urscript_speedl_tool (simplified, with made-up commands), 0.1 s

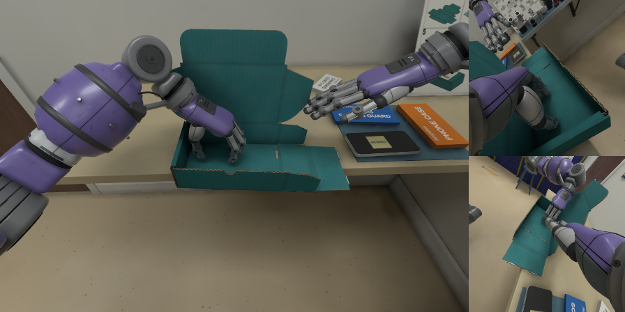R 244 282 339, -3 100 1, -99 -3 13, 29, tips 56 104 74, 27 143 97, 5 153 102, -17 145 97. L -40 359 336, 0 100 0, -100 0 9, 50, tips 15 -16 124, 21 -81 126, 4 -81 125, -12 -80 121. Base. Head 0 47. Camera 1144, 0 73 68, 100 0 0

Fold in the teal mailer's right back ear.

right: speedl(in_tool([-0.096, -0.086, 0.087, -0.09, -0.08, 0.09]), a=5)
right: rq_move(176)
right: set_thumb([0.000, 0.000, 0.000])
right: set_index([0.000, 0.000, 0.000])
right: set_middle([0.000, 0.000, 0.000])
right: set_ring([0.000, 0.000, 0.000])
left: speedl(in_tool([0.002, 0.000, 0.035, 0.00, -0.01, -0.10]), a=5)
left: rq_move(136)
left: set_thumb([0.000, -0.071, -0.001])
left: set_index([0.000, 0.024, 0.000])
left: set_middle([0.000, 0.000, 0.000])
left: set_ring([0.000, 0.000, 0.000])
set_base([0.000, 0.000, 0.00])
set_head([0.00, 0.00])
